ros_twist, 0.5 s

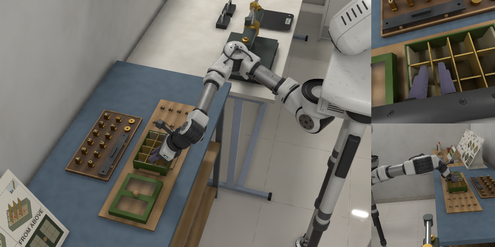R 747 253 49, 65 5 -76, 8 -100 0, 20. Camera 212 1261 1314, 27 -67 -70, -93 -38 0

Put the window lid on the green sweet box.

twist: {linear: {x: -0.007, y: 0.107, z: 0.088}, angular: {x: -0.01, y: -0.01, z: 0.00}}
gripper: {position: 0.050}
